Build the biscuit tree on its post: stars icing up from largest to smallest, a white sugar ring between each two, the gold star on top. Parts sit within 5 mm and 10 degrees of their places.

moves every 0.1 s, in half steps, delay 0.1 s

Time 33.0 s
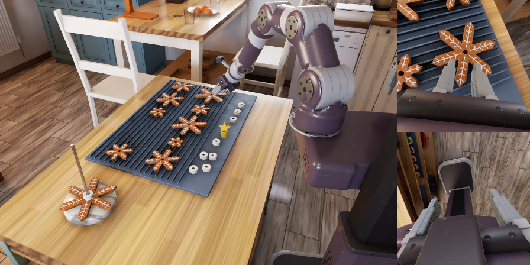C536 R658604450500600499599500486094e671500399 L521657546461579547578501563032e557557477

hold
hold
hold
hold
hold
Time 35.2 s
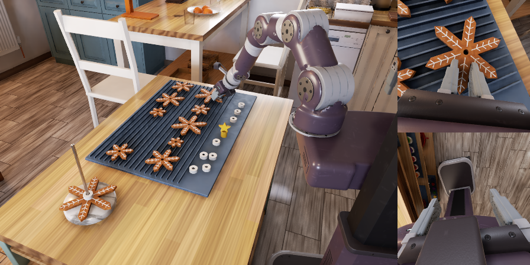C536 R658604449500600499599500486094e671500399 L520663547462579549579500561023e556564477

hold
hold
L500472494
L495448488500496500500
L476434465500488500500
L457440438500480500500
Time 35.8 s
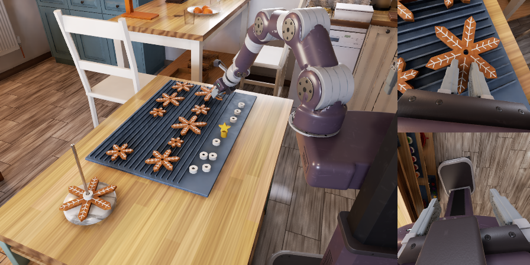C536 R658604450500600499599500486094e671500399 L519657546461579548578500563022e555556475

L440446419500476500500
L435454410500472500500
L433458408500470502500
L433460406498470502500
L435458406498470500500
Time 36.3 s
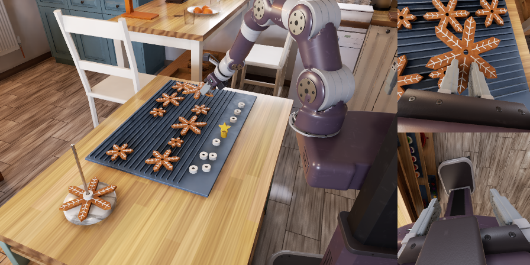C536 R658604449500600499599500486094e671500399 L503645525452579538562499579022e550543464

L435458406500470500500
L435458404500468502500
L435460404498468502500
L435458404498470500500
L435458406500470500500
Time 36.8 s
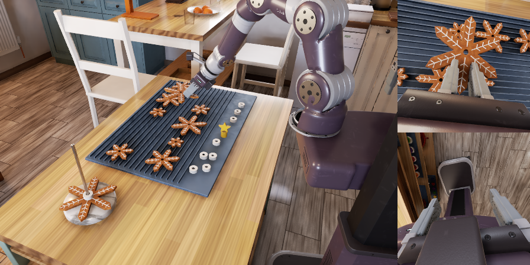C536 R658604449500600499599500486094e671500399 L486635501444579524539500592022e544533453

L435458406500470502500
L435458404498470502500
L435458404498470502500
L437458404500470500500
L437458406500470500500
